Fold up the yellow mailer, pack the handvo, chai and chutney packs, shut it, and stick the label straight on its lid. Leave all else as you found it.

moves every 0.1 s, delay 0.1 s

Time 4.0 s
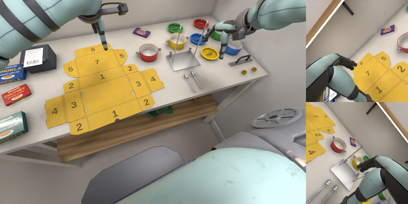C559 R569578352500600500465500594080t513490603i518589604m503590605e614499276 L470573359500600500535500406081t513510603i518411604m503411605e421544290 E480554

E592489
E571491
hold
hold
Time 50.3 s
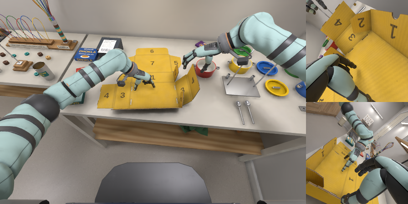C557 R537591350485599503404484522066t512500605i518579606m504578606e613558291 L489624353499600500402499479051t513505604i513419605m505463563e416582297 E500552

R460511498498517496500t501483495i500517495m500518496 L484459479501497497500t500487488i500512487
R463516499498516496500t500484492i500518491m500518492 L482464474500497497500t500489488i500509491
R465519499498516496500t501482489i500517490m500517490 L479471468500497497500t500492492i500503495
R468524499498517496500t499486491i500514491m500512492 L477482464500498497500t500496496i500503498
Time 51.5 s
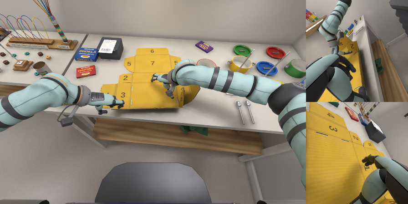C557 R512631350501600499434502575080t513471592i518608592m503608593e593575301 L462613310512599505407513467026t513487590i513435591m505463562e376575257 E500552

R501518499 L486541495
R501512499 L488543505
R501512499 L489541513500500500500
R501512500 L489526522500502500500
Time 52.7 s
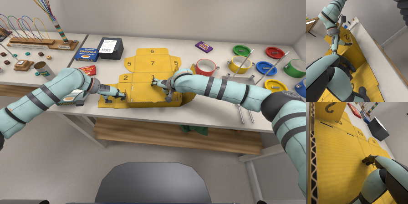C557 R511636352499600501433499575080t512470590i517607592m503610590e592579300 L463629337514599501402514487025t513487590i514435592m505463563e392585278 E500552

L530501501501507500500
L528503494501506500500
L524504489500505500500i499499499
L519506487500505500500
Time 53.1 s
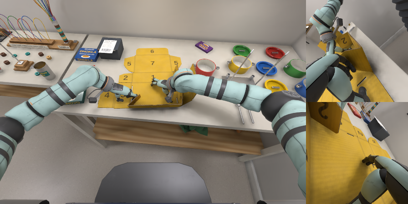C557 R511636352499600501433499575080t513470591i517607592m503610590e591579301 L475631336514599500401514497025t513487590i513435591m505463563e399587283 E500552

L514507486500504500500
L499499497500500500500
L479489513500494500500
L463486515500491500500i499500501
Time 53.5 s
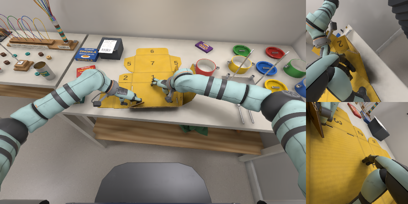C557 R511636352499600501433499575080t513470591i517607592m503610590e591579301 L474630335514599501401514496026t513487590i513434591m505463563e397587282 E500552

L455489506500489500500i500500501
L460486509500489500500
L470479522499489500500i500501500
L480479534499489500500
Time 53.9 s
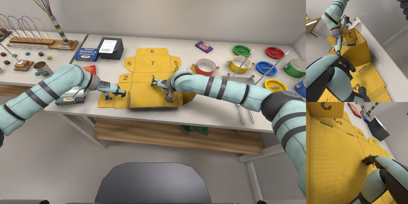C557 R511636352500600501433499575080t512470591i517607592m503610590e592579301 L457624341514599503403514480026t513487590i513434592m505463563e389581277 E500552

L488484541500489500500
L496491545500489501500
L503498546500489501500
L507502546501489500500
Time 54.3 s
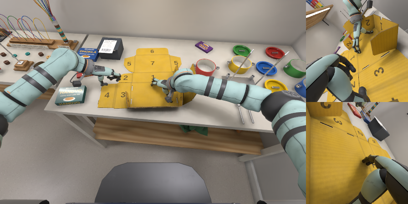C557 R511636352499600501433499575080t512470591i517607592m503610590e592579301 L454620359513599504408514464026t513487590i513435592m505463563e395578286 E500552

L508505546501489500500
L508515538501490501500
L507528527501492501500
L504524515
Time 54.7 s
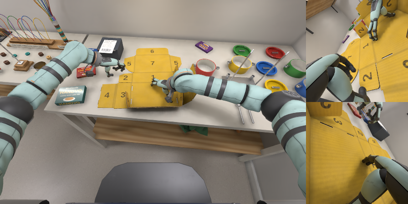C557 R511636352499600501433499575080t513470591i517607592m503610590e591578300 L456626375513599506414514451026t513487590i513435592m505463563e408580295 E500552

L502511505
hold
hold
hold
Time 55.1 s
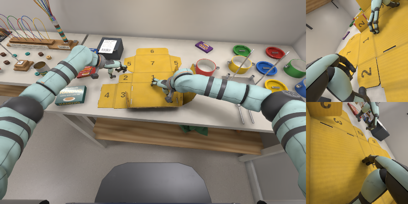C557 R511636352499600501433499575080t513470591i517607592m503610590e592578300 L457629377512599507414514451026t513487590i513435592m505463563e410581296 E500552

hold
L500500501
L501501501
L501501501
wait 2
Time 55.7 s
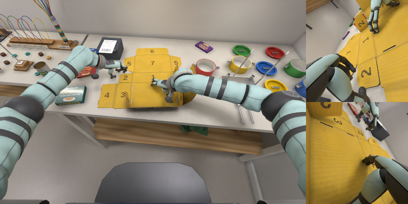C557 R511636352499600501433499575080t513470591i517607592m503610590e591578300 L457630377512599507414514451026t513487590i513435592m505463563e410581296 E500552

L501509501498499503500
L501518502497498505500
L503515502
L505508501
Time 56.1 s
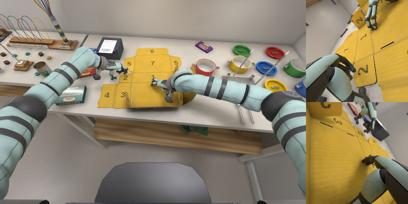C557 R511636352499600501433499575080t513470591i517607592m503610590e591578300 L457635377508600504415509449026t513487590i513435592m505463563e414582297 E500552

L506503500500500501500
L508501500500500500500t501500500
L506498500504500493500
L503493500507501487500
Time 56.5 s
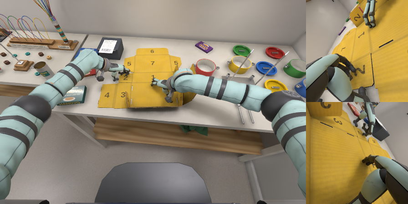C557 R511636352499600501433499575080t512470591i517607592m503610590e592579301 L459636378509599506415510449026t512488590i513435591m505463563e414583296 E500552

L502490500508500485500
L503488500508500486500t503498500
Rt500512507i500493504 L505486500506500490500
L508484500504500494500t503497499
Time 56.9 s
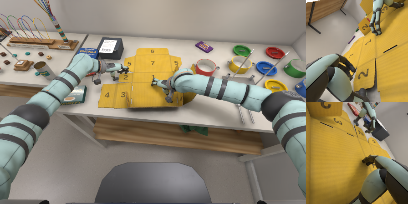C557 R512636352500600501433499575080t512470591i517607592m503610590e592579300 L460631378528594517419533452028t512489591i513435591m505463563e411588291 E500552

L513481500t503496499
L519478501500500498500
L524480501t504495499
Rt501512508i501492504 L528485501t505495499
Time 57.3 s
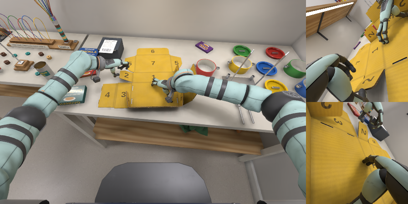C557 R512636352499600501434499575080t512471590i516607592m502610590e592579301 L465622378532593519420537453027t511489591i513435591m505463563e410586293 E500552

L532492501
L533499502500500500500t505498500
Rt501514509i501491505 L532506502498500504500
Rt501515510i501490506m501494504 L530512502496500507500t502504501
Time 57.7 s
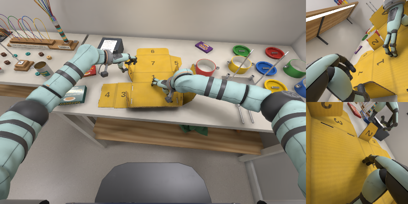C557 R511636352500600501434499575080t512471590i517607591m503611590e591579301 L476618379530594518419535452020t516481589i513435591m505463563e415584297 E500552

Rt501516510m501493504 L528511502495499509500t500504501
L525512501495499509500t499503501
Ri500490506 L520513501497500505500t498503501
L516514501
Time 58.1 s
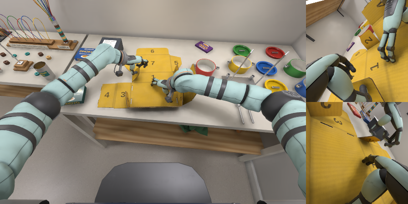C557 R511636352499600501434499575080t513471591i517607592m503610590e591578300 L487624378519598511416521450025t516486590i513435591m505463563e424582301 E500552

L514519501t498501500
L511520501t498501500
Rt500514509i500491505m500494503 L500500500502500497500t498500500
L487478500504500494500t499500500
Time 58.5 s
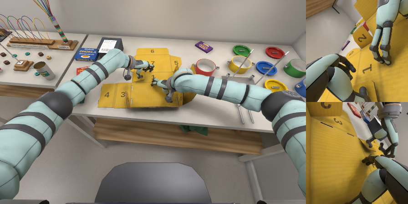C557 R511636352499600501434499575080t513471591i517607592m503610590e591578300 L493631379519598511416522450026t514488590i513435591m505463563e428584301 E500552

Rt500513509 L477474499
L472479499
Rt500513508m501495503 L471486500t500499500
Ri500492505 L470492498
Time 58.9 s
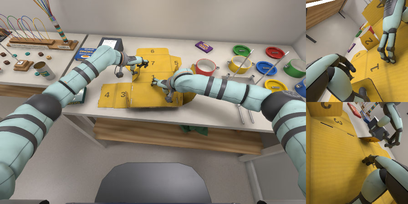C557 R511636352499600501434499575080t512471591i517607592m503610590e592578300 L484622378523596514417527451026t513488590i513435591m505463563e420583299 E500552

L465491491499502501500
L458488483498504503500e466490487
Rt500512508 L455488478498505503500e463489484
Ri500492504 L455490476498506503500
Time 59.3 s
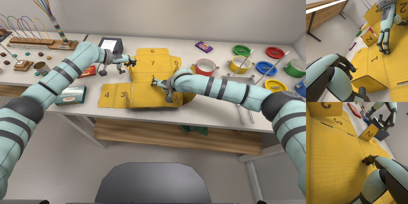C557 R511636352499600501433499575080t513471591i517607592m503610590e591579300 L466617373521597512415524453025t513487590i513435591m505463563e403580292 E500552

Rt500511508 L457498473498506504500
Ri500493504 L460505470497505504500
L463512468497505504500
Rt500514509i500492505 L466517468497505504500
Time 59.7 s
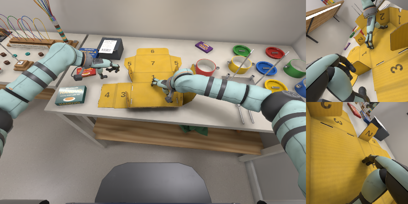C557 R511636352499600501434499575080t512470591i517607592m503610590e592579300 L450616362517598509411519459025t513487590i513435591m505463563e393578284 E500552

L474528474498505503500
L483535483498504502500
L492524492
L499508498
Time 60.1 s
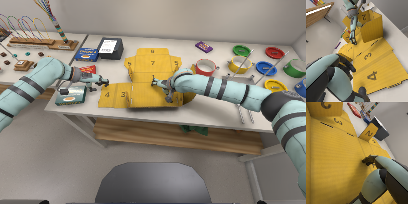C557 R511636352499600501434499575080t512471591i517607592m503610590e592579301 L438628350513599505408514465025t513487590i513435591m505463563e387581274 E500552

hold
hold
Rt501513508 L501509502499500503500
L501518503498501505500
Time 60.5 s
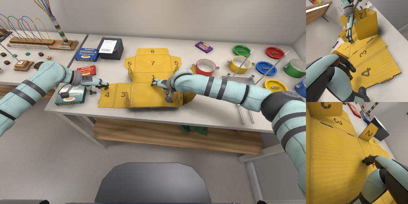C557 R511636352499600501434499575080t512471591i517607592m503610590e591579301 L438630350513599505407514465025t513487590i513435591m505463563e387582274 E500552

L503515503499501504500
L505508501
L507503500
L508501500500500499500
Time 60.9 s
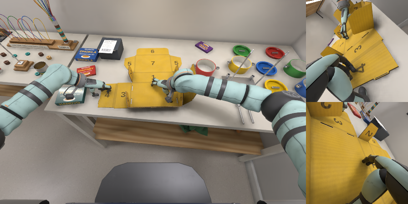C557 R511636352499600501434499575080t513471590i517607592m503610590e591579300 L439636350508600503406508466025t513487590i513435591m505463563e390584276 E500552

L505497500502500492500
L502493500505500486500
L501489500506500483500t501500500
L501487500506500483500
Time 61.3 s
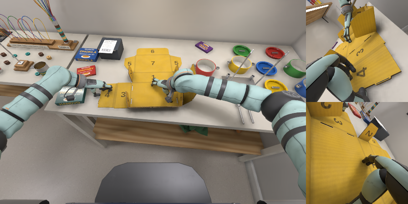C557 R512636352499600501434499575080t512471590i517607592m503610590e592579300 L441634350521597508409523467026t512488591i513435591m505463563e390588272 E500552

L503484500506500484500
L506481500505500486500t501498499
L511479501504500488500t502497499
L515479501503500490500
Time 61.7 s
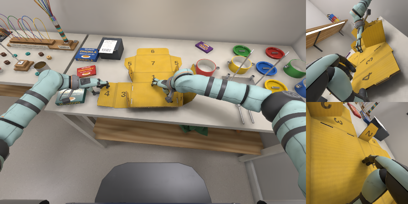C557 R512636352499600501434499575080t512471590i517607592m502610590e592579301 L442626350542589516416545470028t512489591i513435591m505463563e391591269 E500552

L519484501t502496499
L521491501
L519502501
L515510502t503498500
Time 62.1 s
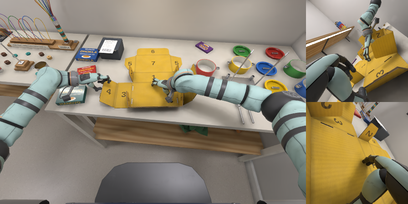C557 R512636352500600501434499575080t512471591i516607592m502610590e592579301 L448619351547586518419550471024t513485589i513435591m505463563e391591270 E500552

L511512502t503501501
Lt502503502
Lt502506503
Lt500509504
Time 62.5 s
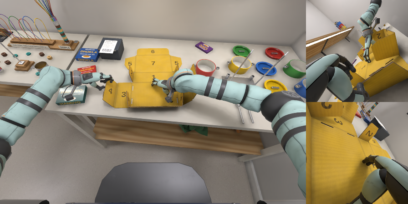C557 R512636352500600501434499575080t511471591i516607592m502611590e592579301 L449619351547587518419550470017t515479587i513435591m505463563e392591270 E500552

L507512501t499511504
Lt499514505
Lt499511505i500501500
L507513502500500499500t500502503i501505500
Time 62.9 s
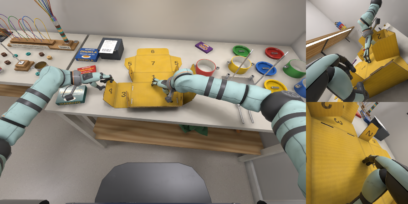C557 R512636353500600501434499575080t511471591i516607592m502611590e592579302 L449619351547586518419550470018t514479588i513435591m505463563e391591270 E500552

Lt500501502
Lt500500502i500505500
Lt500502504i501505500
Lt499504505i500505500
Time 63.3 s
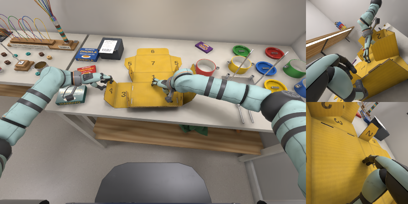C557 R512636352500600501434499575080t512471591i517607592m503611590e592579301 L450621351547586517419550470012t515476588i514440591m505463563e393592270 E500552

Lt500504501i501505500
Li500505500
Lt500503500i501505500
Li501505500
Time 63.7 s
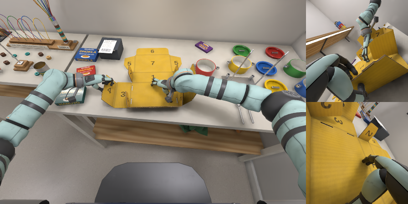C557 R511636352499600501434499575080t513471591i517607592m503610590e592579301 L450622351548586518419551470014t514481590i515446592m505463563e393593269 E500552

Li501505500
Li500505500
Li500505500
Li500505500
